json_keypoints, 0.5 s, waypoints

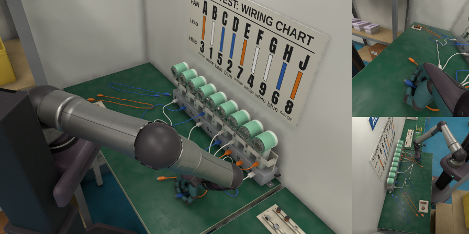R 142 -353 -2, -29 31 -91, 73 68 0, 8, tips 18 30 106, 18 64 108, 7 43 74, -10 40 66, -21 39 60. Base. Camera -459 -472 901, 73 17 -66, 24 -97 1
{"arm": {"points": [177.1, -390.3, 106.4, 132.0, -363.0, -2.3, 152.6, -343.8, -2.4], "thumb": [18.0, 30.4, 106.0], "index": [18.1, 63.9, 107.6], "middle": [6.5, 43.3, 73.8], "ring": [-9.6, 39.7, 66.4], "little": [-20.9, 39.0, 59.6]}, "base": [0.0, 0.0, 0.000]}

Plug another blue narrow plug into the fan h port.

{"arm": {"points": [184.1, -383.5, 105.3, 134.7, -361.0, -2.2, 149.0, -347.1, -4.0], "thumb": [18.1, 37.8, 103.4], "index": [19.1, 54.2, 104.8], "middle": [6.2, 43.6, 73.2], "ring": [-9.6, 40.7, 64.4], "little": [-20.9, 39.0, 58.6]}, "base": [-0.1, 0.1, 0.000]}
